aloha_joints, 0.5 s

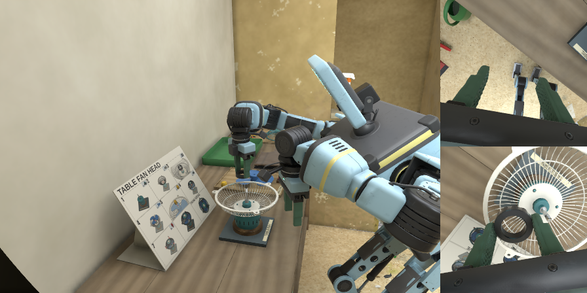R joints 139 18 -84 78 104 -104 -140, 548 -73 213, 0 -1 -100, -39 92 -1, 49. L joints 143 50 -84 107 -70 107 -120, 465 251 222, -1 0 -100, 0 -100 0, 66. Torso joints 335. Base. Camera 710 975 692, -8 -94 -33, -99 10 -6
[2.491, 0.878, -1.472, 1.861, -1.223, 1.865, -2.095, 0.60, 2.417, 0.306, -1.473, 1.368, 1.807, -1.809, -2.436, 0.45, 0.335, 0.000, 0.000, 0.000]

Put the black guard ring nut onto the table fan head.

[2.491, 0.878, -1.472, 1.862, -1.224, 1.863, -2.095, 0.60, 2.362, 0.176, -1.508, 1.326, 1.763, -1.730, -2.590, 0.36, 0.336, 0.000, 0.000, 0.000]
